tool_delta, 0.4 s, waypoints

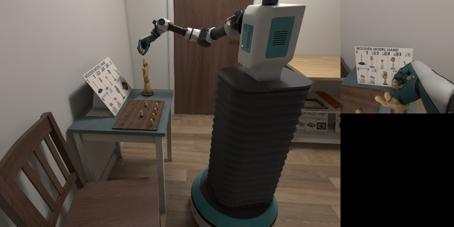R -194 329 1424, -16 80 -59, -96 1 27, 12, tips 15 31 124, 23 57 125, 6 58 125, -10 43 56, -22 42 51. Base. Camera 1366, -1 50 87, 100 2 0

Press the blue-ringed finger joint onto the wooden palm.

R482489528499499499488t501514496i499493498m500493497r500500500l500500500 B500500500
